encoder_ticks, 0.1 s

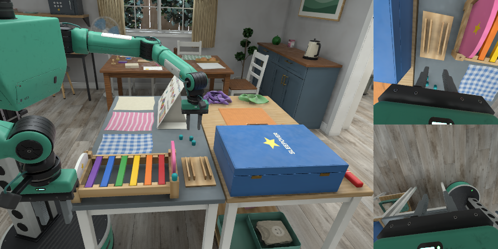R joints 92 74 -100 108 -93 82 -74, 520 -442 238, 0 -1 -100, -95 -32 1, 40. L joints 84 24 -96 68 -92 80 -28, 724 159 192, 0 1 -100, -95 -31 0, 36. Torso joints 723. Base. Camera 872 -750 688, -17 87 -47, 98 21 4
3090,2886,911,3274,995,2982,1203,40,3009,2325,956,2818,1000,2964,1727,36,723,0,0,2048

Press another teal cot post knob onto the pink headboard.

3090,2886,911,3274,995,2982,1203,40,3005,2392,955,2861,997,2958,1703,36,723,0,0,2048
